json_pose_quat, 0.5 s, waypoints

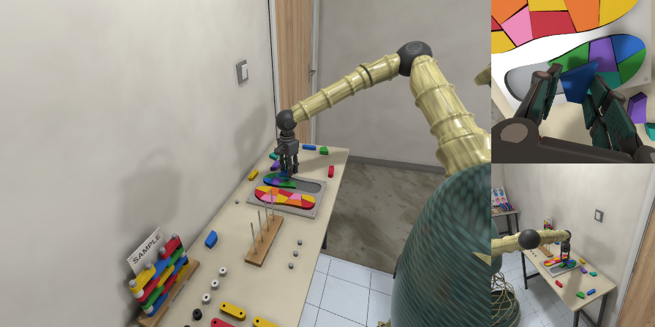R 680 -314 100, -1 0 -100, 93 -37 -1, 41. Base. Camera 209 487 730, 57 -63 -53, -79 -61 -12
{"arm": {"position": [0.680, -0.314, 0.100], "rotation": [0.001, -0.828, -0.560, 0.005], "gripper": 0.041}, "base": [0.000, 0.000, 0.000]}

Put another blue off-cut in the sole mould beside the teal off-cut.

{"arm": {"position": [0.678, -0.339, 0.076], "rotation": [0.000, -0.744, -0.668, 0.006], "gripper": 0.038}, "base": [0.000, 0.000, -0.001]}
